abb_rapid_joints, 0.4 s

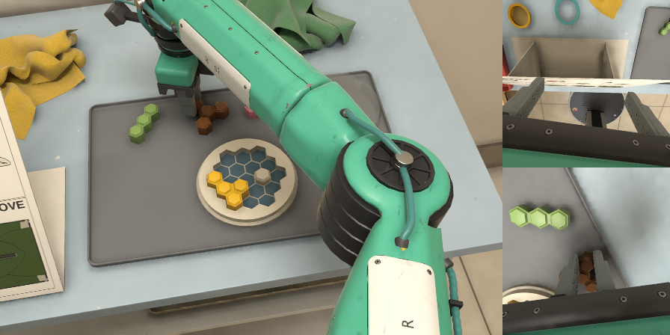R joints 80 12 -79 50 -103 89 -42, 772 -106 28, 0 1 -100, 98 -19 -1, 20. L joints 113 38 -91 86 108 -105 50, 619 219 333, 0 0 -100, 0 -100 0, 110. Torso joints 555. Camera 202 -207 701, 55 2 -83, -1 -100 -3
T_ROB_R: MoveAbsJ [79.5,12.0,-79.5,49.7,-102.8,89.3,-42.4], vmax, fine, tool0;
T_ROB_R: g_MoveTo 20.0;
T_ROB_L: MoveAbsJ [113.3,38.0,-90.6,86.2,107.6,-104.6,50.3], vmax, fine, tool0;
T_ROB_L: g_MoveTo 110.0;
Set_torso [554.8];

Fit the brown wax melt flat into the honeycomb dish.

T_ROB_R: MoveAbsJ [80.2,11.9,-79.3,49.5,-102.4,90.1,-42.5], vmax, fine, tool0;
T_ROB_R: g_MoveTo 11.9;
